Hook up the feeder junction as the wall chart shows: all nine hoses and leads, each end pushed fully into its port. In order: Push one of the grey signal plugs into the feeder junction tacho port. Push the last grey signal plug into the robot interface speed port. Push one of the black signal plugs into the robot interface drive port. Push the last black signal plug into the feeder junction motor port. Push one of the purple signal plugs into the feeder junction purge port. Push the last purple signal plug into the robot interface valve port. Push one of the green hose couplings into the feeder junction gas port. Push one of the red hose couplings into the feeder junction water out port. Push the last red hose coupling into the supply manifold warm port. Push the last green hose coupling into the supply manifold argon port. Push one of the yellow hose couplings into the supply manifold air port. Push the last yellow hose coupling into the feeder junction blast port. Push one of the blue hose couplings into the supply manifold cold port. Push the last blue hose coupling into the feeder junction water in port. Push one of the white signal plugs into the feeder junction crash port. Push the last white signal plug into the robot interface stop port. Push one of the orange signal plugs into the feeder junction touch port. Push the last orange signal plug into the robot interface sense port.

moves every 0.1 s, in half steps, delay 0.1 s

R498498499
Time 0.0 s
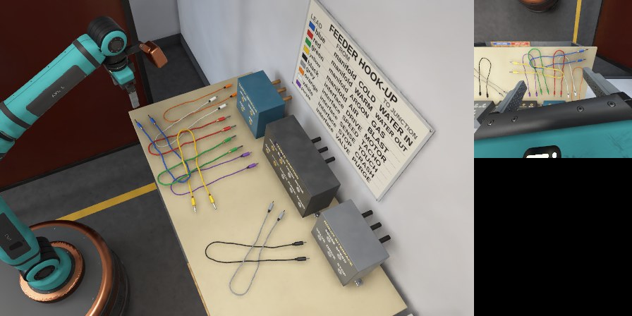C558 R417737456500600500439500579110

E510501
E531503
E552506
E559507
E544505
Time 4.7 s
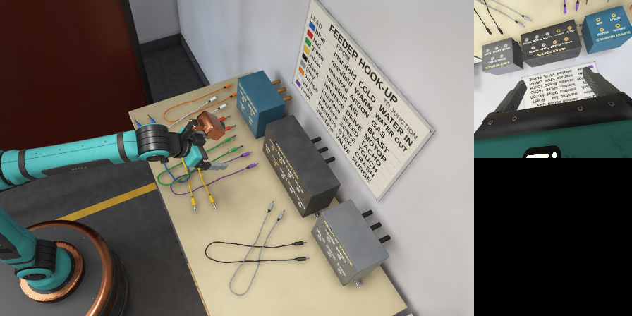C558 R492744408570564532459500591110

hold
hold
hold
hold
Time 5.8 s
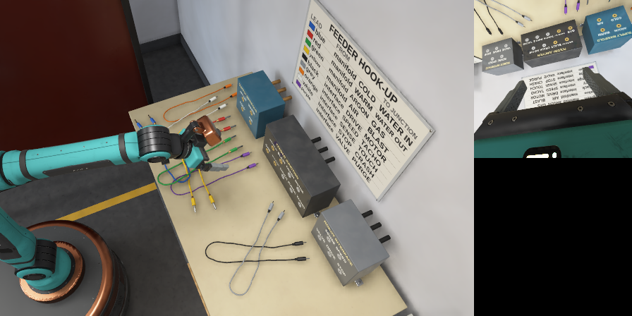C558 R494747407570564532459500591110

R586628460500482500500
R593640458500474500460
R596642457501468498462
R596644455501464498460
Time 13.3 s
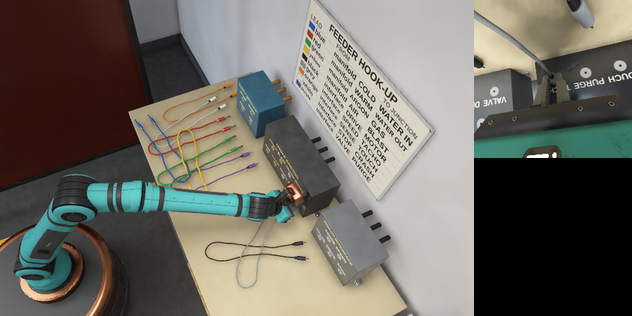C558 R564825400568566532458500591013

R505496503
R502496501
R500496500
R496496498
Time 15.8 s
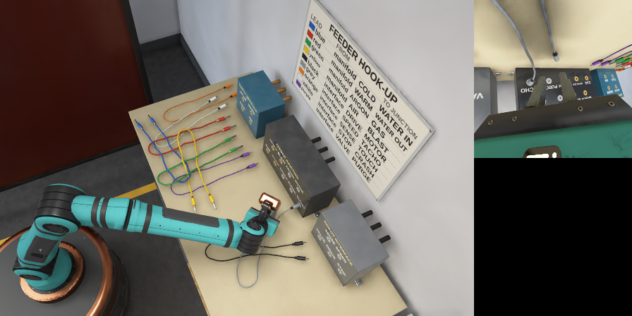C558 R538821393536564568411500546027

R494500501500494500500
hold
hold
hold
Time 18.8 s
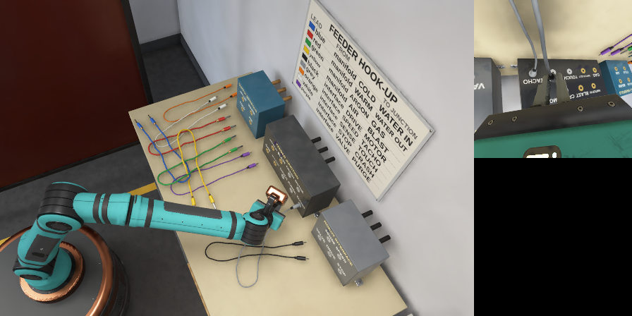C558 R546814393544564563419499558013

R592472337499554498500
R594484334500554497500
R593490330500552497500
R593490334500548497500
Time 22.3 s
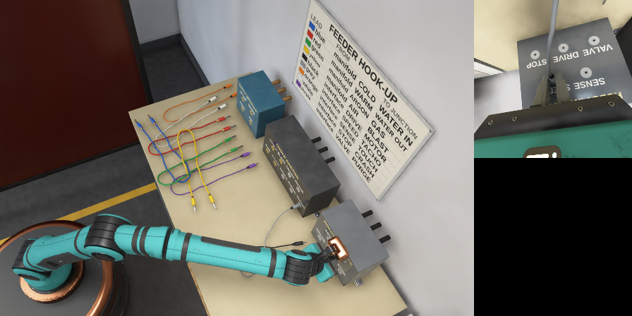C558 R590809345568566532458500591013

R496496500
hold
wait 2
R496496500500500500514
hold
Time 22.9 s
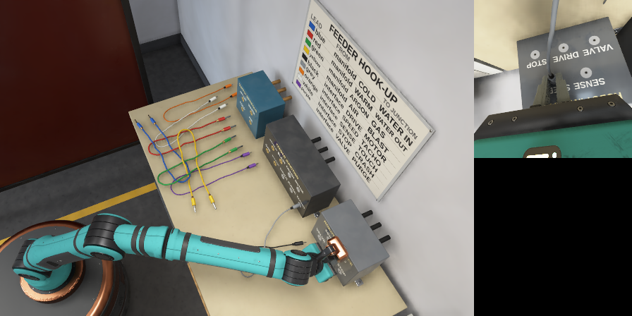C558 R590809345569565532458500591013

hold
hold
R496494500
R485478495
R466462493
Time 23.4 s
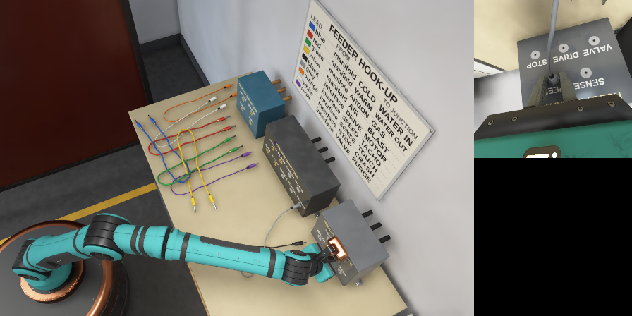C558 R589809345569565532458500591027

R433446498500506500500
R401442509500518500500
R377454528501536498500
R367476541501554498500
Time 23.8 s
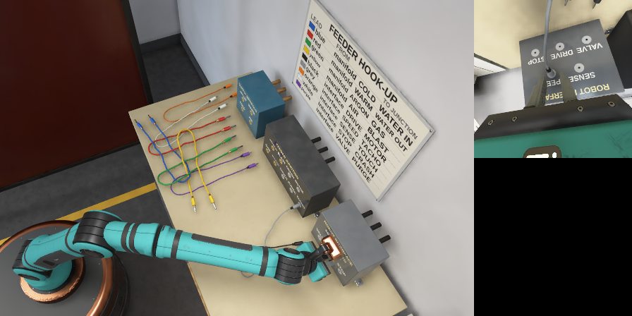C558 R582803345570565530461500592027

R374504547501562498500
R385522544501562498500
R409536537500550498500
R435544527500536500500
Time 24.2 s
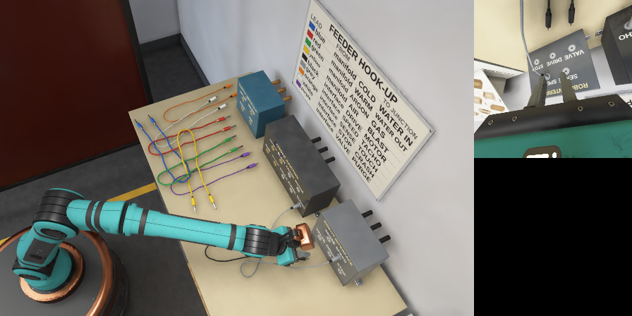C558 R562802351576564509489500599027

R461536517498522500500
R480522508
hold
R496500500500502500500
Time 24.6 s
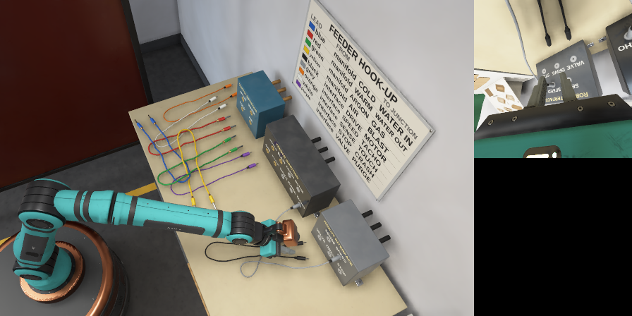C558 R555808354577564496505500600027

hold
hold
R514508499
R534522500500502500500
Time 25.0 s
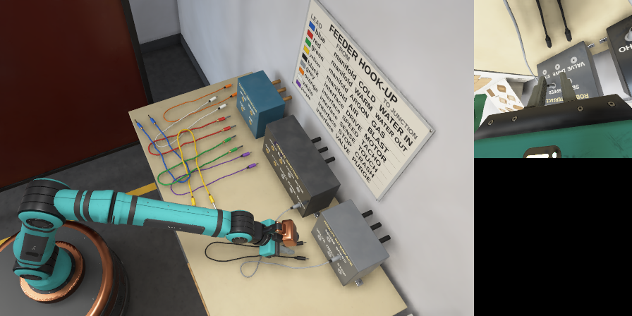C558 R554809354577564495506500600027

R556546499
R568568500500504500500
R560586498500504500500
R542598499500504500500
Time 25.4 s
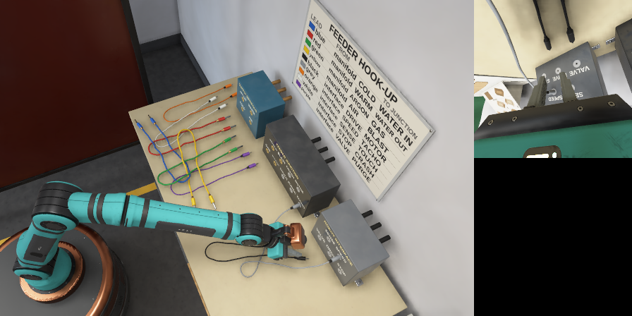C558 R563816354576564494508500600027

R522594498
R506584499
R498566500
R496546500
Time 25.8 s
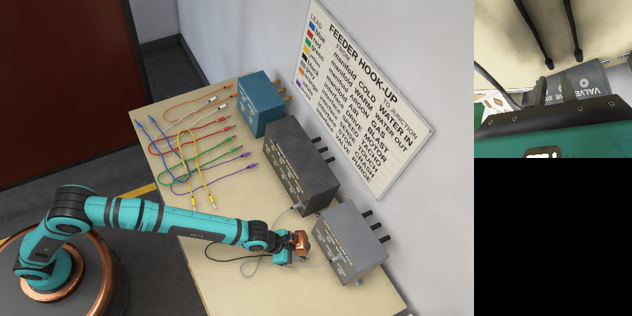C558 R567831354576565493509500600027

R496526500
hold
hold
R498498500
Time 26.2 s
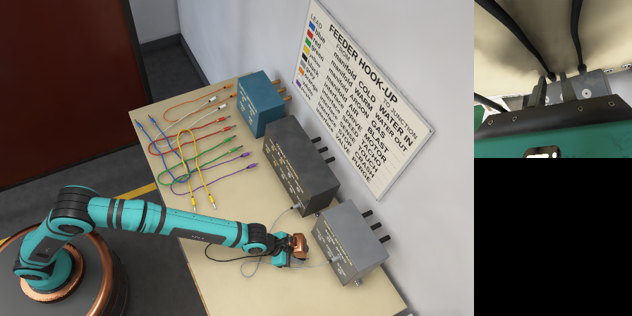C558 R567836354576564493509500600027

R498498500500500500474
hold
hold
hold
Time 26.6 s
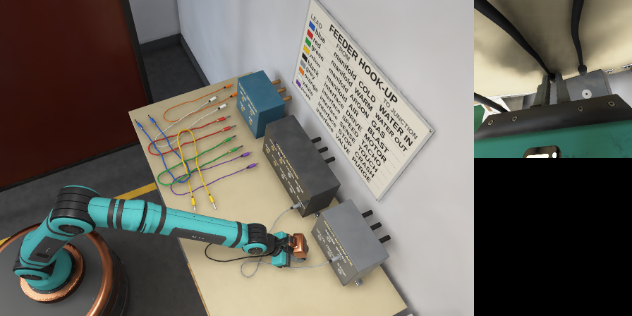C558 R567836354576565493509500600012

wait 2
R492470501
R484440497
R465398489
R444370479
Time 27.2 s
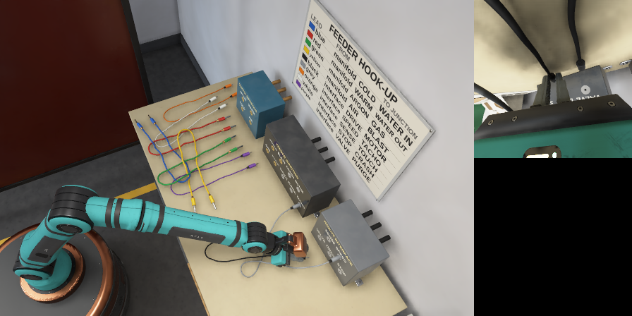C558 R566832354576564493509500600012

R431350470500490500500
R437346466500478500500
R492368471500462500500
R557402479500450500500
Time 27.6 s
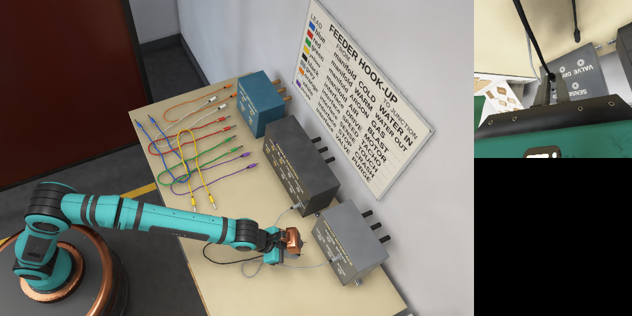C558 R557810349576565497503500600012

R614462495500442500500
R636520504502438498500
R613578514502446498500
R578616516503456497500
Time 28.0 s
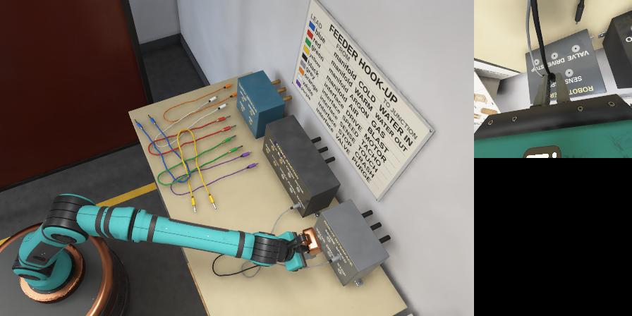C558 R572805348573566520474500597012

R545620516501472496500
R527602512501484498500
R514564508
R507534503
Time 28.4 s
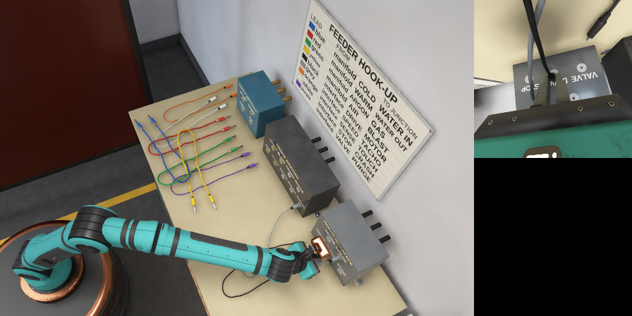C558 R581822350570564531459500591012

hold
hold
hold
hold
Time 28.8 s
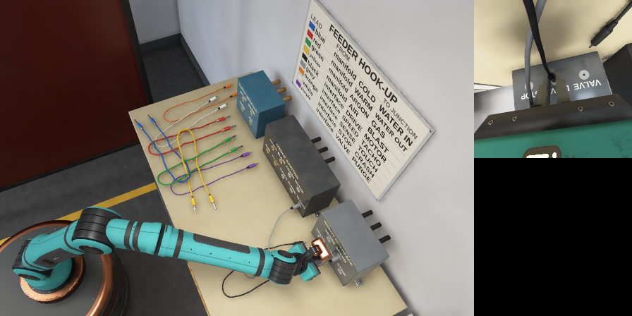C558 R581825351569565532458500591012

R497496501
R501496503
R505496504
R508496506
R510496507
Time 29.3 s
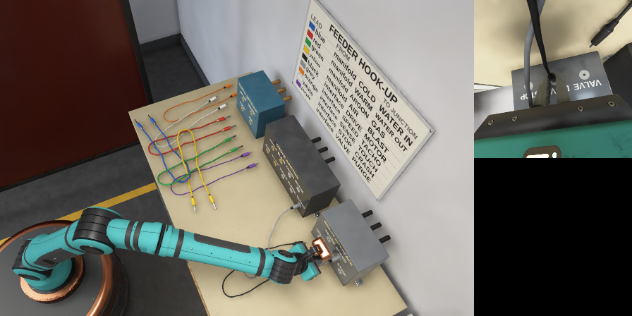C558 R582826351569565532458500591012

R510496507501500498500
R510494507
R510494507
R512496508
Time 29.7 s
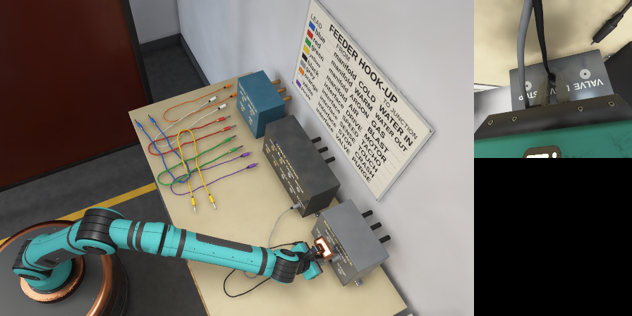C558 R584826352569564532458500591012

R514496508
R514496508
R514496508
R516496509
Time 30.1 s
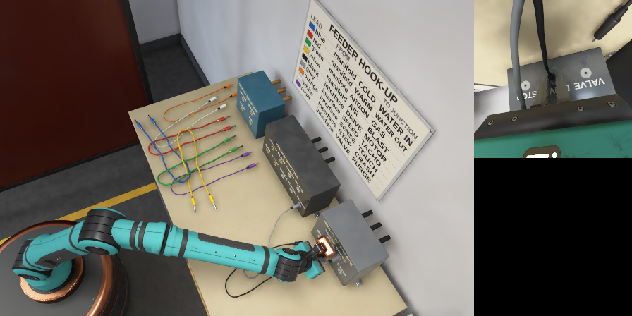C558 R585825352569565532458499591012

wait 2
R505496504
R501496503
R497496501
R494496499
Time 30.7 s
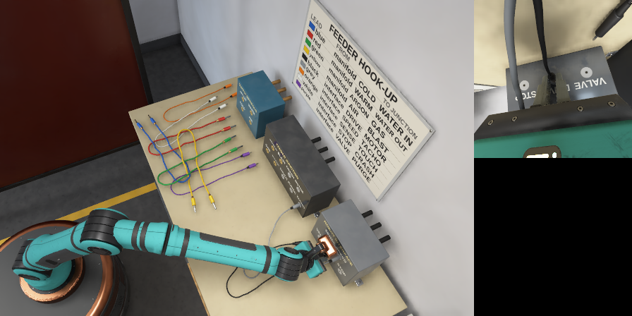C558 R586826353569565532458500591012

hold
hold
hold
R496496500500498500514
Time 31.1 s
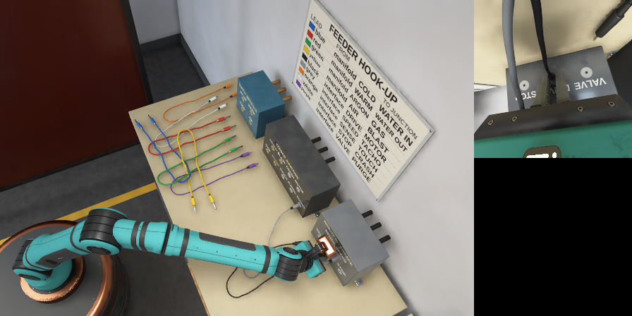C558 R586826353570564532459500591012

hold
hold
hold
R494496499
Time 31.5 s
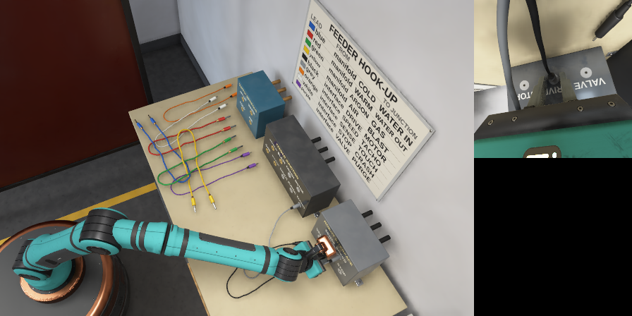C558 R586825353570564532458500591026

R477490492
R456482482
R429458467
R409432458500502500500
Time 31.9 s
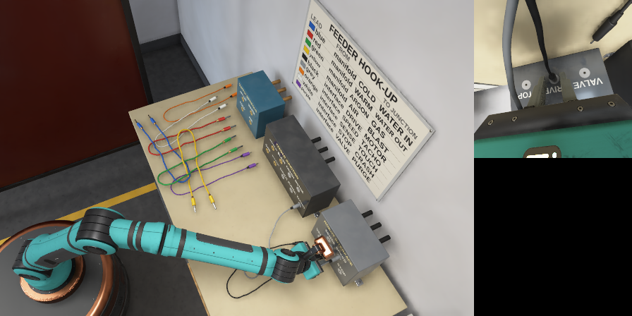C558 R583825351569564532458500591026

R409394458498510499500
R419370469500520500503
R425380515499530502503
R422412563499538502500
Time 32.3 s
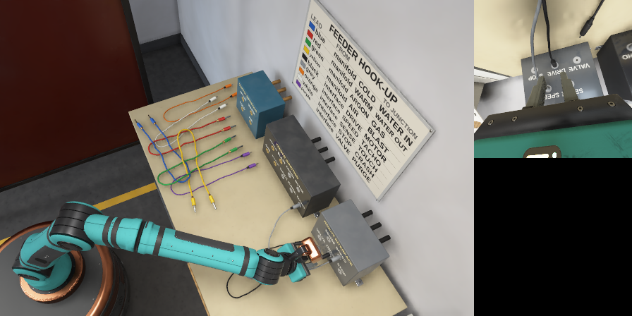C558 R570809345572564528463500593029

R420454601500540500500
R422486616498538499500
R436514598500530500500
R453530572500520500500
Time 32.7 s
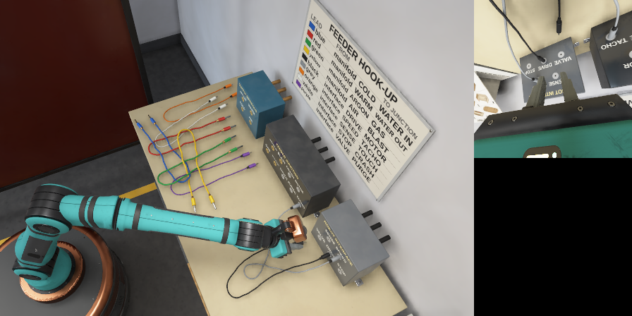C558 R558802359575564513483500599029

R472528540500512500500
hold
hold
hold
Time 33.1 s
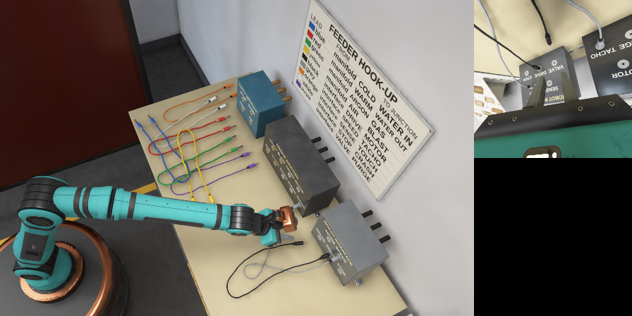C558 R554807366576564508490500600029

hold
hold
R514510503
R532526505500500500497
R554554507
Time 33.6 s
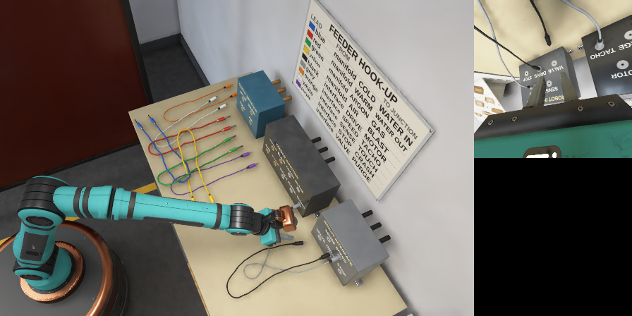C558 R554807367576564507490500600029

R565576508
R558592508
R544602506500500498500
R522600502
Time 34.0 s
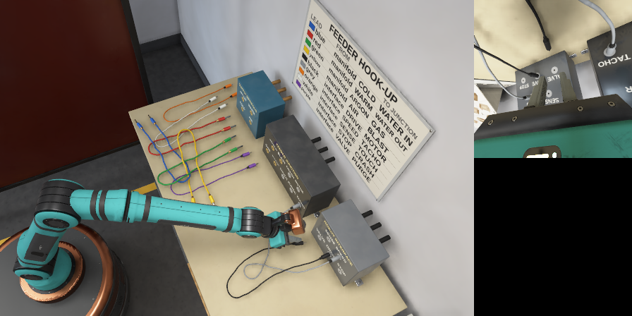C558 R563817368576565507490500600026

R508588501
R498570500
R496548500
R496528500
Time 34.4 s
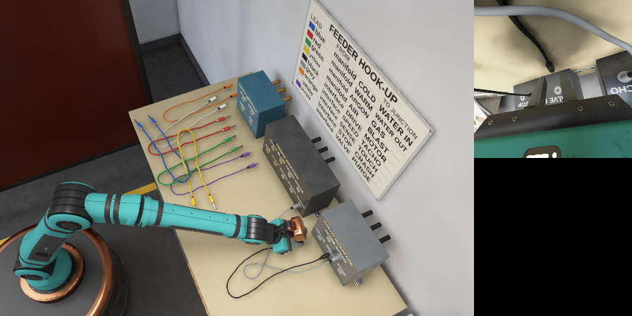C558 R566832368576564508490500600026

hold
hold
hold
R498496502500500500474
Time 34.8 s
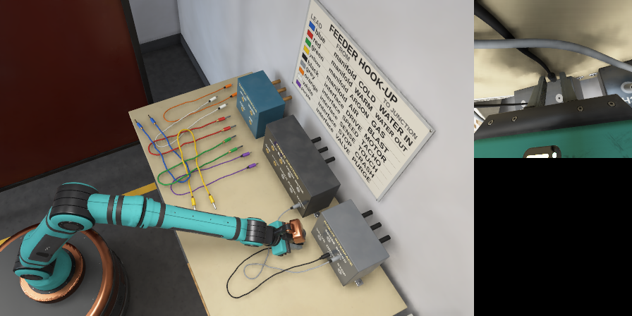C558 R566836368576564507490500600026

hold
hold
R496496500
hold
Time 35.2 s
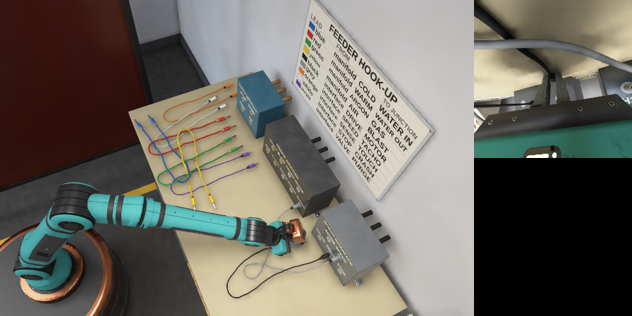C558 R566836368576564507490500600012

hold
R498496500
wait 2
R496474500
R492446499
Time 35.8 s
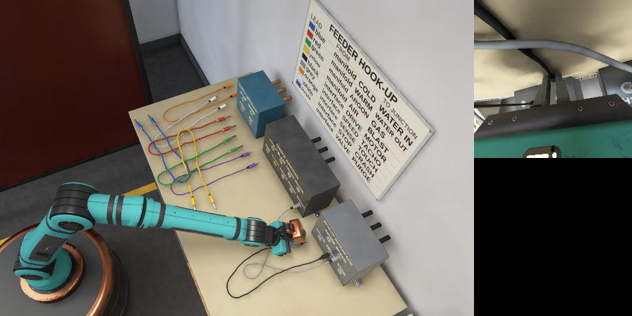C558 R566836368576564507490500600012

R486406501500494500500
R479380510500486500500
R463388549500474500500
R448412595500464500500
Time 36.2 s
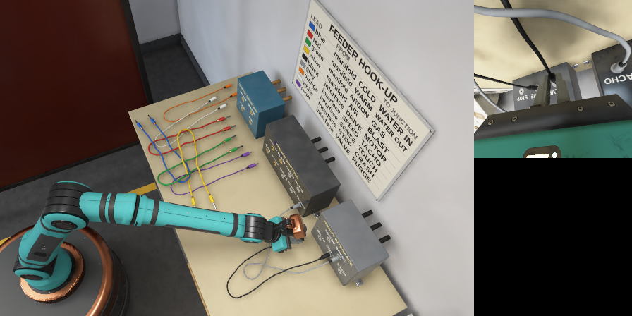C558 R564823368576564510487500599012

R435434632500458500500
R431444649500458500500
R442450648500464500500
R461456639502472501500
